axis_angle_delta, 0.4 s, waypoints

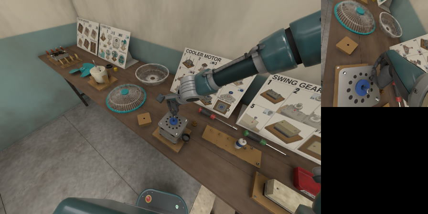R 476 29 118, -13 -4 -99, 86 50 -13, 0, tips 17 37 107, 19 57 107, 7 45 62, -10 43 56, -22 41 51. Base. Camera 128 13 561, 63 13 -76, 20 -98 0

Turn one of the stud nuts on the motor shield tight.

position: -0.1 0.0 -0.2; rotation: -0.14 -0.04 -0.99 37.3; thumb: 0.1 1.4 -0.9; index: 0.2 -1.1 -0.6; middle: 0.0 0.0 0.0; ring: 0.0 0.0 0.0; little: 0.1 0.0 0.0
base: 0.0 0.0 0.0
